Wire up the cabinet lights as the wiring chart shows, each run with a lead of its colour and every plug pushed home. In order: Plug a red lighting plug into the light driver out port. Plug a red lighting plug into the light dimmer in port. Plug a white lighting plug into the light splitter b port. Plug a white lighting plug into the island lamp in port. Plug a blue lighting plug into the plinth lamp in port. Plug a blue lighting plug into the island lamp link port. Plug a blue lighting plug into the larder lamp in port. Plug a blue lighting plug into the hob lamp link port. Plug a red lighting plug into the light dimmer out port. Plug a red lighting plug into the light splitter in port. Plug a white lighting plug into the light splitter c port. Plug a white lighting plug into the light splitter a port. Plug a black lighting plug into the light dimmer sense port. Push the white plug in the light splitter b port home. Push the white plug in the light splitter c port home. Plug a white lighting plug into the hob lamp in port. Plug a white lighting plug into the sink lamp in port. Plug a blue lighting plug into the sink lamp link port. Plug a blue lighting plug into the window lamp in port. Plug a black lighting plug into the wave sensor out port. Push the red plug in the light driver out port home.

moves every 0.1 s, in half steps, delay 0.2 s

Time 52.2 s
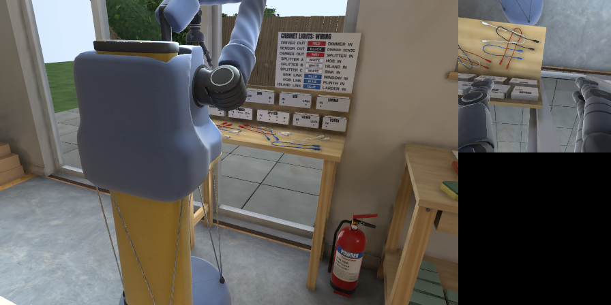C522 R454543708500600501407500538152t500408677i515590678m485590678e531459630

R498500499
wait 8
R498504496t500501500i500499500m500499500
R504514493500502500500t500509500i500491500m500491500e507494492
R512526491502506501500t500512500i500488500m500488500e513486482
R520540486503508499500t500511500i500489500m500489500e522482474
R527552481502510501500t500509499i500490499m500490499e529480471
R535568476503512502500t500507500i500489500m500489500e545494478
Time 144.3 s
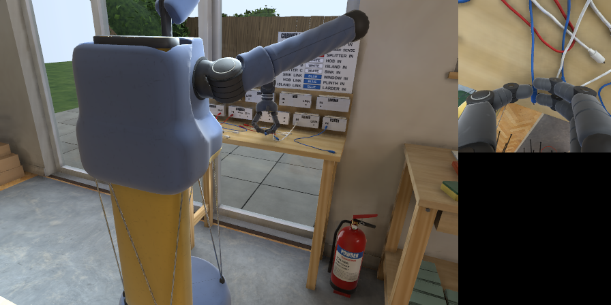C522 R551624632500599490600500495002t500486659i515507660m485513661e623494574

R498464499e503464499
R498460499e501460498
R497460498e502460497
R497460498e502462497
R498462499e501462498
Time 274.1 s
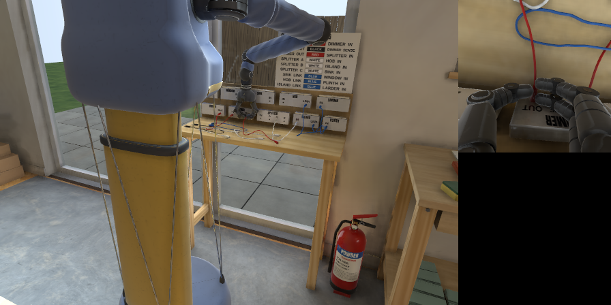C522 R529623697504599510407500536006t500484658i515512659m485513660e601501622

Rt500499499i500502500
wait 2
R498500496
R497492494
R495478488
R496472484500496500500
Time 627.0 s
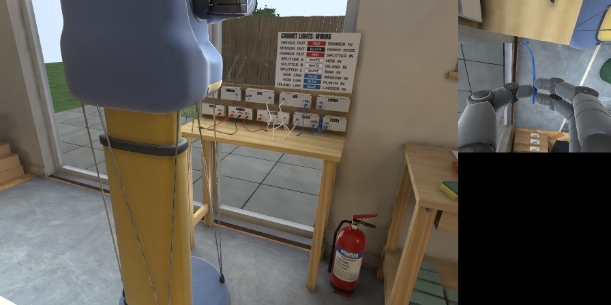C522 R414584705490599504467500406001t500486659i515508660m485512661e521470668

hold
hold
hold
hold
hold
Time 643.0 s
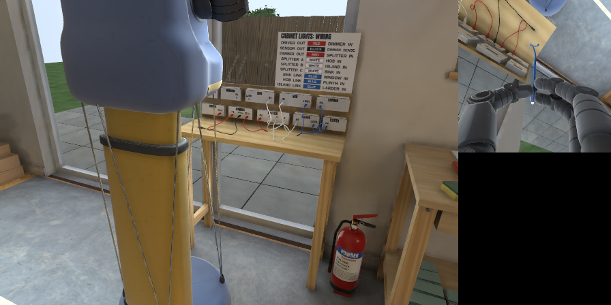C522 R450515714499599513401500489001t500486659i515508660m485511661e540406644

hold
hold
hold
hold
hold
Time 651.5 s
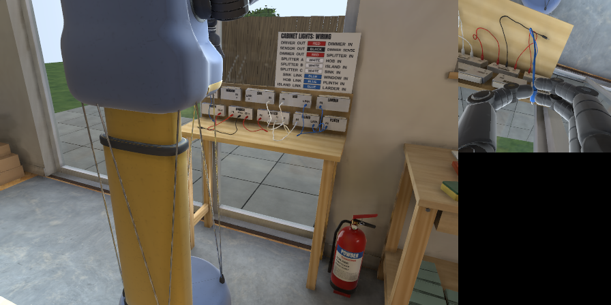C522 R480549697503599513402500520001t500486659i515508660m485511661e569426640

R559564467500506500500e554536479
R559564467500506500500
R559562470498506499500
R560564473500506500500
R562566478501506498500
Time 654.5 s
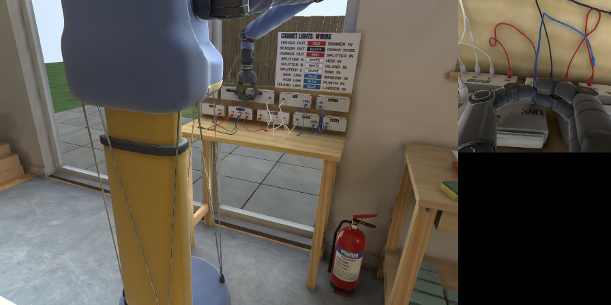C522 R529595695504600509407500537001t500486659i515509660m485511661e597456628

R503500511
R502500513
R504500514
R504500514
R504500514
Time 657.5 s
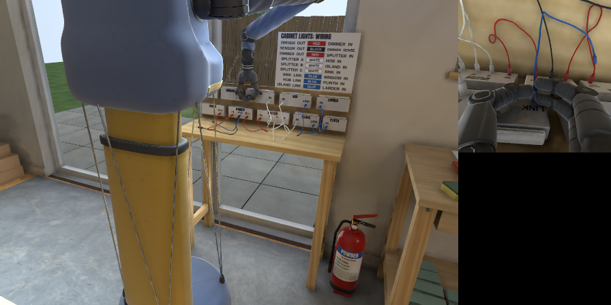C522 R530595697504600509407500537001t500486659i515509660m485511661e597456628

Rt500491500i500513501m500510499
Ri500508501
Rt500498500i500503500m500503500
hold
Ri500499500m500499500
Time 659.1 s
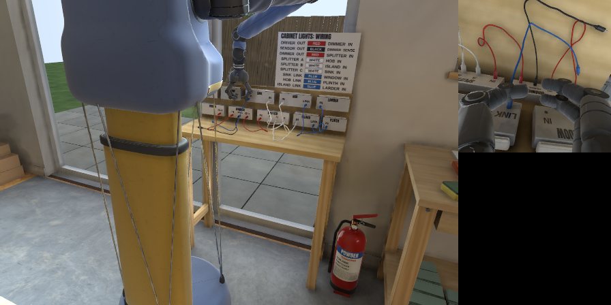C522 R513596695503600510403500526020t500478659i515520660m485520660e588457636

R402540498502480501500e436534550
R403546499502480501500e435534548
R410554498502480501500
R424560499500482500500
R443558501500484500500
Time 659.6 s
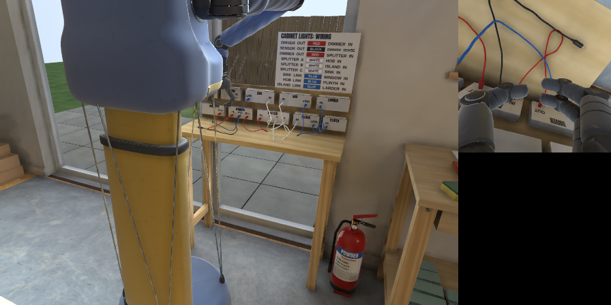C522 R485610694501599510400500506020t500478659i515520660m485520660e570466650

R466556503502488501500
R485548503502490501500e486530508
R495536501502494501500
R499520502502496501500
hold
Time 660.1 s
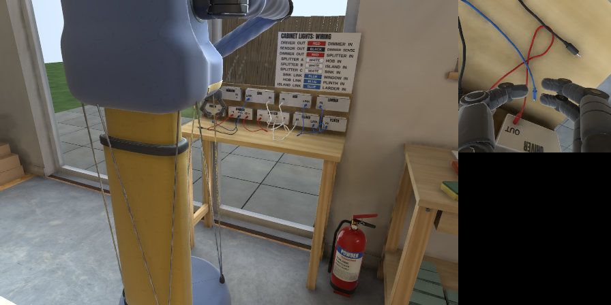C522 R479622695500599510400500496020t500478659i515520660m485520660e562475654

hold
hold
hold
R496502502t500501500i500499500
R494502506499500497500t500506497i500495498m500496498
R493500508500498496500t500502499i500499499m500499499
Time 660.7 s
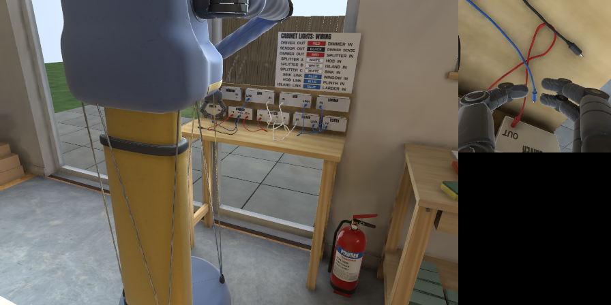C522 R479623696499599511400500496020t500478659i515520660m485520660e563476654

R494500510t500507497i500494498m500494498
R492500509501498498500t500499501i500500501m500500501
R492500509499496497500t500504498i500496499m500496499
R492500509500496496500t500499501i500500501m500501501
R494500510t500498502i500501501m500501501
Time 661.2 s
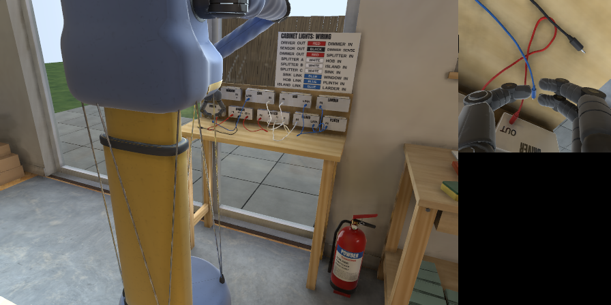C522 R478623698502599511400502494011t500483657i515516659m485517659e559476656

R494500510499498497500
R494500510499498497500i500502501m500501501
R492504509500498496500
R493506508
R494508506
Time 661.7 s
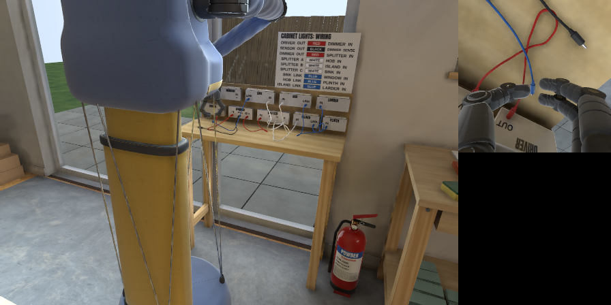C522 R477623701504599510400505492014t500481659i515517660m485518660e555476658

R494510506
R492510505
R494510506
R497510505
R497510505
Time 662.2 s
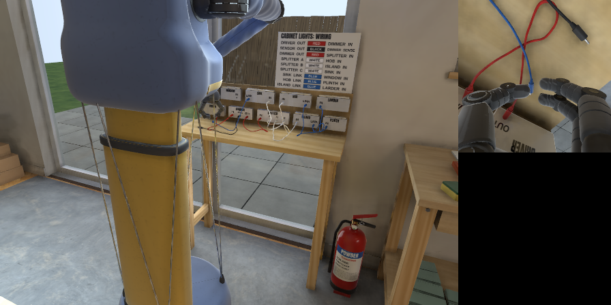C522 R476625703505599510401506492014t500481659i515517660m485518660e553478659

R497510505
R498510503
R499512502e500502500
R499512502e500502500
R501512503e500506500
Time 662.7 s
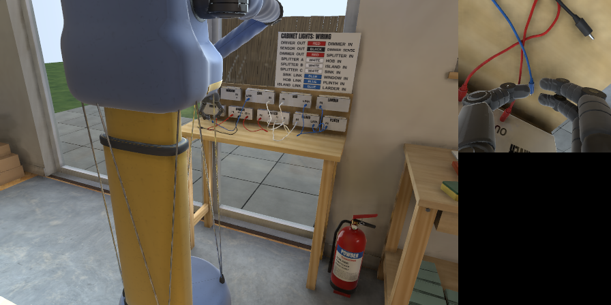C522 R476628705505599511401506492014t500481659i515517660m485518660e552479659

R503512502e500506500
R504510500
R504508500
R504510500
R504510500
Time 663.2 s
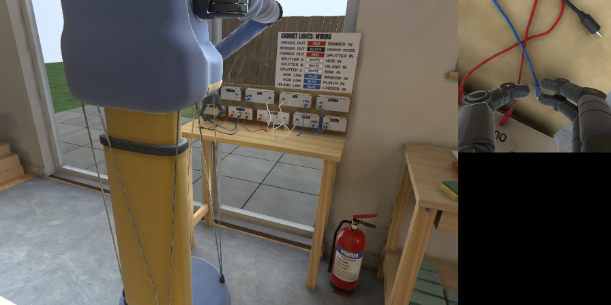C522 R478630705505599511401506492014t500481659i515517660m485518660e552481659

R503510499
R501510498
R498510499t500501500
R498500499
Rm500502502
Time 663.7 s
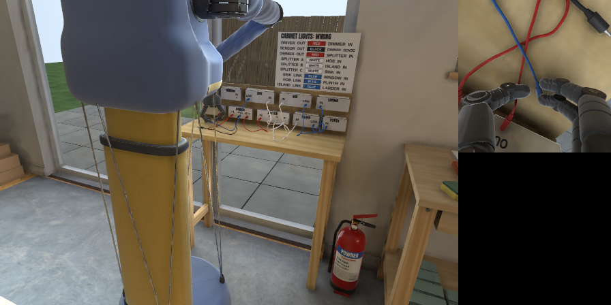C522 R479632706505599511401506492013t500481659i515517660m485516658e552482659

Rm500502502
Rt500499500m500501501
hold
hold
Rt500499500
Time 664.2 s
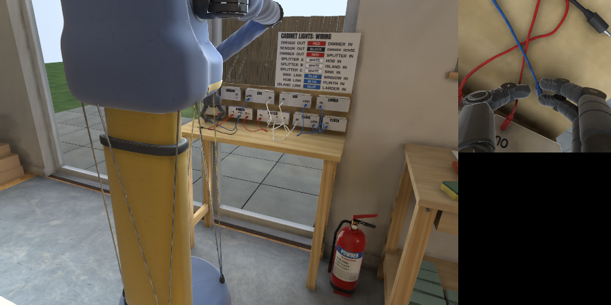C522 R479631706505599511401506492013t500482658i515517660m485517660e552482659

R498498499500496500500t500497500i500502500m500503501
R497496498501490503500
R494494499501482503500
R493496500501474503500t500498500m500501500
R492498502499470502500m500499500
R492502502499470502500e513516494
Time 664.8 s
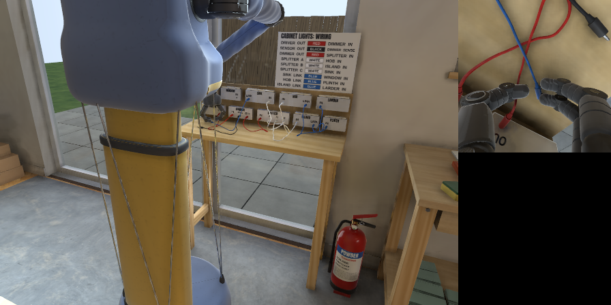C522 R478630705503599511402505482018t500479658i515519660m485520660e554480658

R492506502501476503500t500500501e519528491
R497510498
R498510499500496500500
R497508501
R496510500t500501500
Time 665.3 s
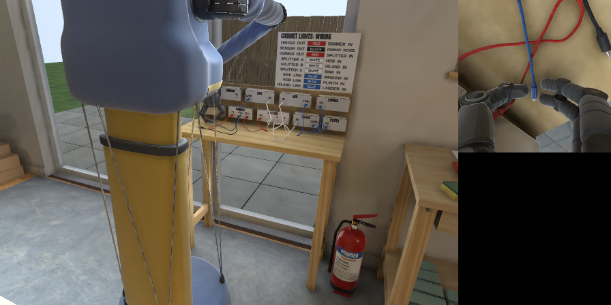C522 R477632706499599511407503464018t500478659i515519660m485519660e556483657

R498510499
R499510497
R498510499
R497510498
R498500499
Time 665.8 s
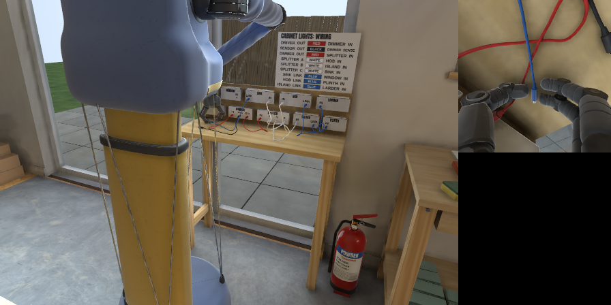C522 R477634706499599511407503463017t500479658i515519660m485519660e556485657

hold
hold
R497502498
hold
hold
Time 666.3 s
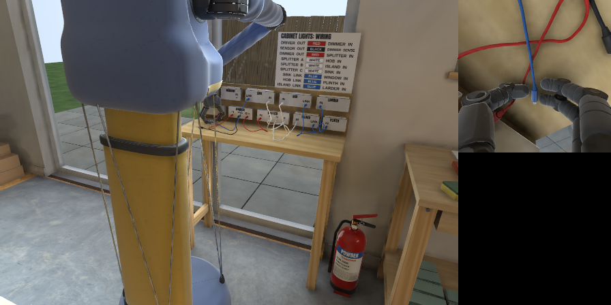C522 R477633706499599511407503463017t500480658i515519660m485519660e556485657

hold
Rt500504500i500496500m500495499
R494502499t500505500i500495500m500495500
Rm500495500
R495502497t500504500i500495500m500495500
R497502498t500503500i500495500m500495500
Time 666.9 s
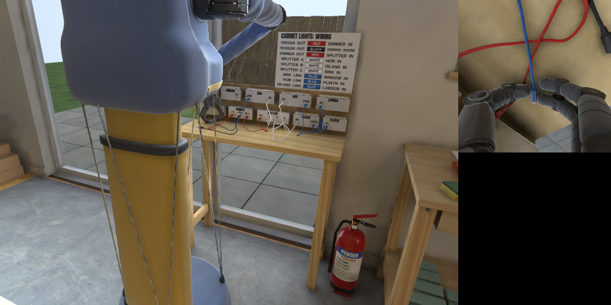C522 R476633706499599511407503463009t500483658i515515660m485514660e556485657

Rt500503500i500495500m500495500
Rt500499500i500495500m500501500
Ri500495500m500501499
Ri500495500
Rt500502499i500500499m500498499
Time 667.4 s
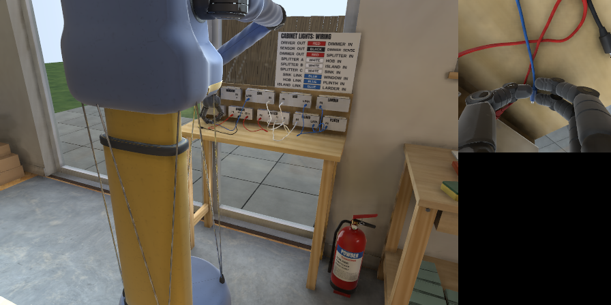C522 R476633706499599511407503463004t500484659i515508660m485512660e556485657

Rt500504499i500499499m500496499
Rt500505498
Ri500498498
Rt500505498i500497498m500495498
hold
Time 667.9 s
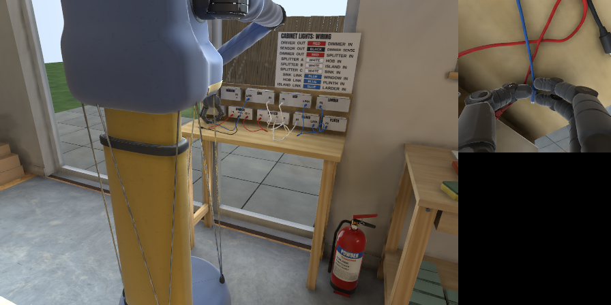C522 R476633706499599511407503463003t500485658i515508660m485512660e556485657

Rt500506498i500496498
R497496498t500506497m500494497
R494488499t500507496i500495497
R490476497t500507496m500493497
R488464493t500508496i500494497
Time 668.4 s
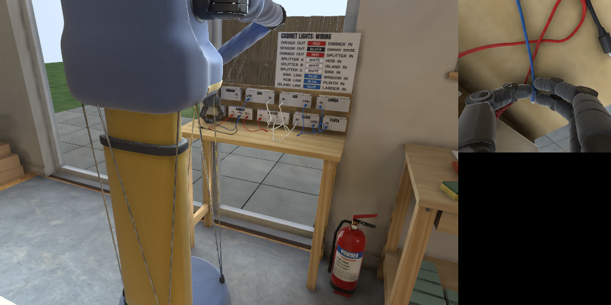C522 R476632705499599511407503463003t500485659i515508660m485512660e556484657

R487452487m500492496
R488446481t500509495i500493496m500491496
R491454481e505464499
R493466484t500510494i500492495m500490495e500470500
R495484492t500511494
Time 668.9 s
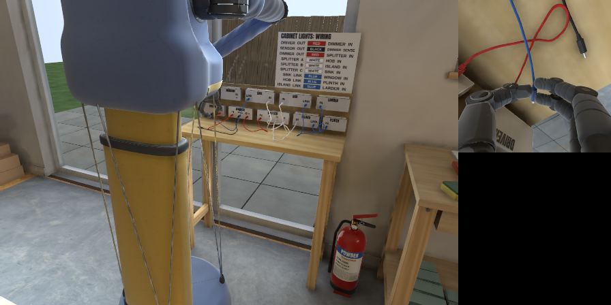C522 R473619702499599511407503463002t500485659i515508660m485512661e558476657

hold
R497498501
Ri500491495m500489494
hold
hold
R498494499
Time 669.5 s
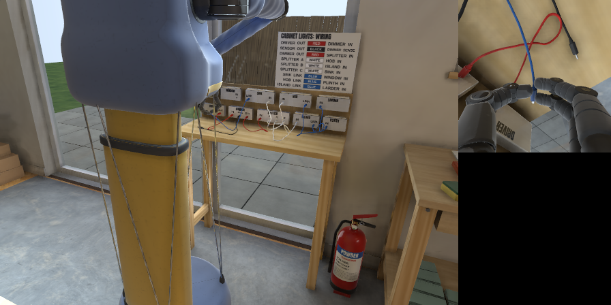C522 R473618701499599511407503463002t500485659i515508661m485512661e558474657

R498484499
R501472498
R507466492500502500500
R521460484500514500500
R534456478500528500500
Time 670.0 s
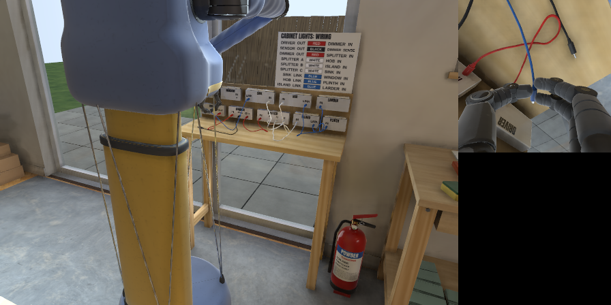C522 R474613701499599511407503464002t500485659i515508661m485512661e559471656

R551450469499540502500t500512493e552468470
R566452462499548502500t500513492i500490494m500488493e565468461
R582458467499554502500t500515491i500489493m500486493e578476451
R591466475500556500500i500488492m500486492e577484448
R586476495500552500500e564488454
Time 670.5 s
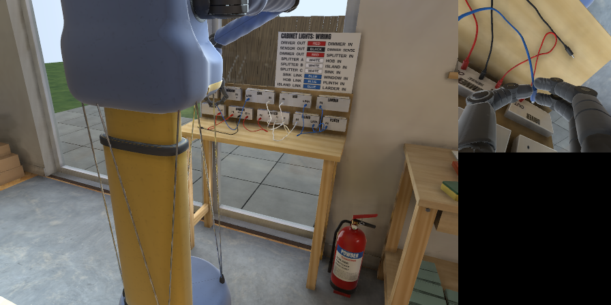C522 R489600693501599512400501500002t500485659i515508661m485512661e575463646

R575486511500544500500e549494464
R554494527500532500500e526500480
R534494534500520500500e510496492
R518498529501512498500t500512493i500490494m500488494e500498500
R510496522501506498500t500511493i500491494m500489494
